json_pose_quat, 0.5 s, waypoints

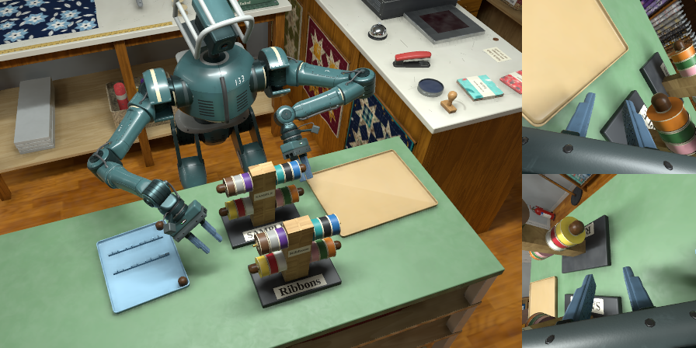R 643 -178 117, 51 55 -66, 15 -81 -56, 39. L 461 179 84, 76 10 -64, 50 -72 49, 39. Base. Camera 1421 -281 1219, -65 21 -73, 31 95 -1
{"right": {"position": [0.643, -0.178, 0.117], "rotation": [0.306, -0.912, 0.012, -0.274], "gripper": 0.039}, "left": {"position": [0.461, 0.179, 0.084], "rotation": [0.116, 0.831, 0.358, 0.409], "gripper": 0.039}, "base": [0.000, 0.000, 0.000]}

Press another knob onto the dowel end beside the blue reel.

{"right": {"position": [0.643, -0.178, 0.116], "rotation": [0.306, -0.912, 0.013, -0.274]}, "left": {"position": [0.413, 0.090, 0.093], "rotation": [-0.063, 0.878, 0.303, 0.366]}}
